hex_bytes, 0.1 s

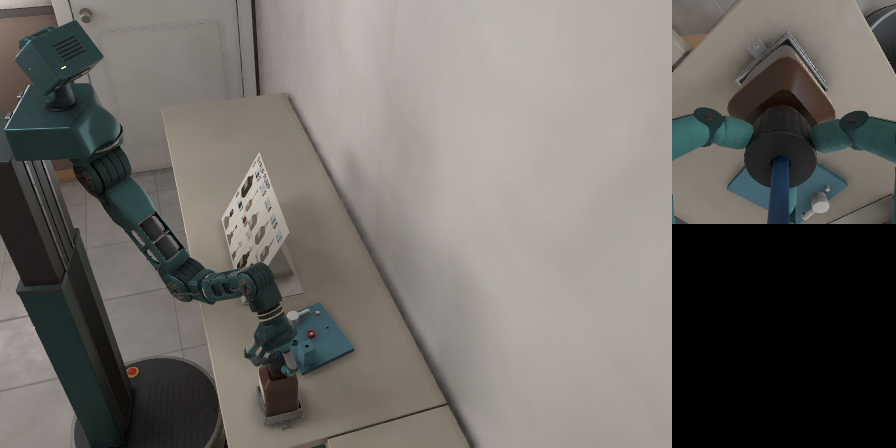R -102 1194 855, 0 100 0, -63 0 78, 42, tips 0 -32 137, 25 14 136, -24 14 136. Base. Camera 1377, 2 66 75, 100 -3 0

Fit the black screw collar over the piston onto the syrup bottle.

800800800800800800D0D800800800800800800800800800800800800
